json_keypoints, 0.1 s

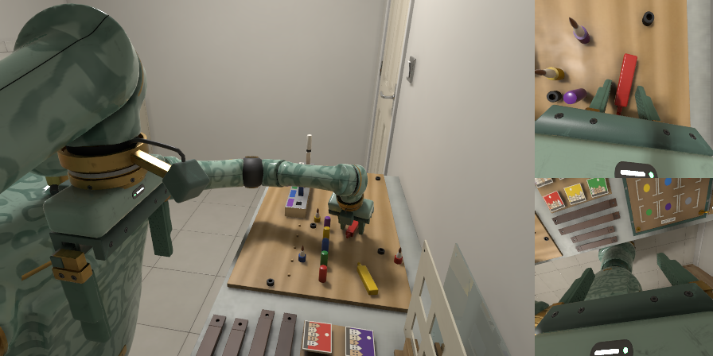R 377 -164 341, 0 0 -100, 0 -100 0, 110. L 625 467 29, 13 41 -91, 96 -29 0, 42. Base. Camera 572 -403 590, -20 88 -43, 98 22 -1
{"right": {"points": [377.7, -164.3, 461.3, 377.5, -99.3, 341.3, 377.5, -229.3, 341.3]}, "left": {"points": [609.4, 418.2, 137.2, 654.6, 457.7, 28.7, 595.0, 476.0, 28.4]}, "base": [0.0, 0.0, 0.000]}

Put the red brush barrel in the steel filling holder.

{"right": {"points": [377.6, -164.4, 461.3, 377.4, -99.4, 341.3, 377.4, -229.4, 341.3]}, "left": {"points": [609.9, 418.3, 137.3, 643.6, 461.3, 28.8, 606.9, 472.6, 28.6]}}
